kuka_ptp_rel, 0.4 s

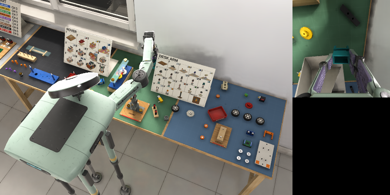R joints 31 100 -92 50 -89 98 -66, 895 -96 111, -1 -14 -99, 100 -8 0, 43. Torso joints 591. Base. Camera -420 -670 1669, 51 26 -82, 41 -91 -3

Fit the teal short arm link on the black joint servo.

PTP_REL {A1 -0.46, A2 5.37, A3 2.52, A4 0.70, A5 3.75, A6 6.72, A7 11.75}
GRIP(31.6)
